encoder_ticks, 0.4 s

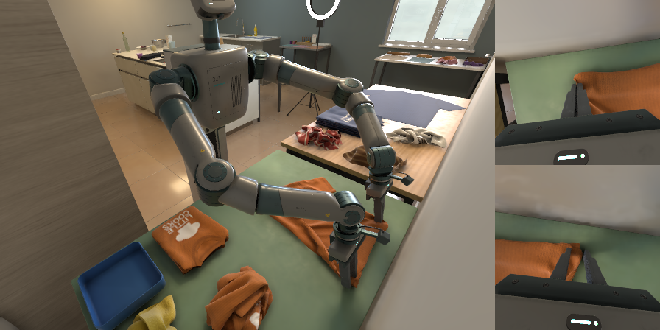R joints 69 20 -80 61 62 -72 43, 799 -160 22, 24 0 -97, 0 -100 0, 32. L joints 79 20 -104 66 75 -61 53, 780 143 20, 24 0 -97, 1 -100 0, 3. Torso joints 718. Base. Camera 852 -616 699, -59 57 -57, 72 70 -4
2833,2272,1135,2741,2752,1231,2537,32,2950,2272,870,2797,2906,1350,2652,3,718,0,0,2048

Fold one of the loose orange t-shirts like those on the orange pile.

2829,2271,1135,2735,2750,1236,2534,32,2950,2272,869,2796,2906,1350,2651,0,718,0,0,2048
